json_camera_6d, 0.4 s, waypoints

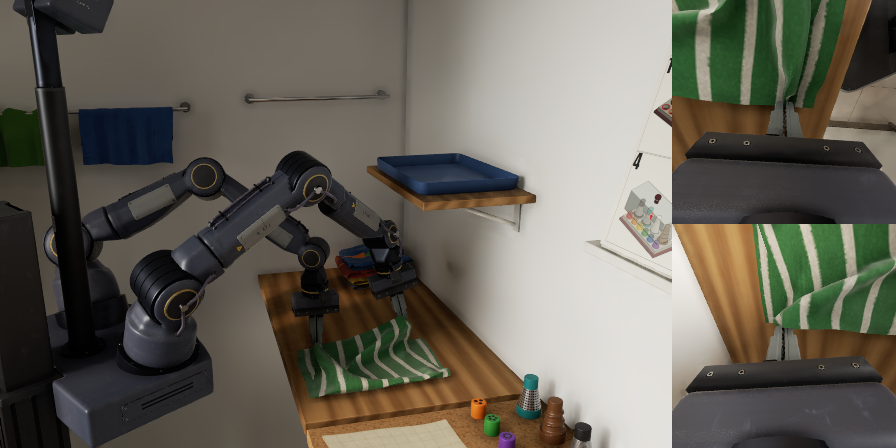R 164 228 1565, 26 91 32, -94 32 -13, 2. L -50 285 1556, 1 96 27, -97 7 -21, 2. Base. Camera 729, -1 -96 -27
{"right": {"position": [0.164, 0.228, 1.565], "rotation": [0.224, 0.264, -0.938, -0.938, 0.320, -0.134], "gripper": 0.002}, "left": {"position": [-0.050, 0.285, 1.556], "rotation": [0.225, 0.263, -0.938, -0.974, 0.072, -0.214], "gripper": 0.002}, "base": [0.000, 0.000, 0.000]}

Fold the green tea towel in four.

{"right": {"position": [0.183, 0.231, 1.575], "rotation": [0.225, 0.264, -0.938, -0.933, 0.335, -0.129], "gripper": 0.000}, "left": {"position": [-0.032, 0.287, 1.563], "rotation": [0.226, 0.263, -0.938, -0.974, 0.071, -0.214], "gripper": 0.001}, "base": [0.000, 0.000, 0.000]}
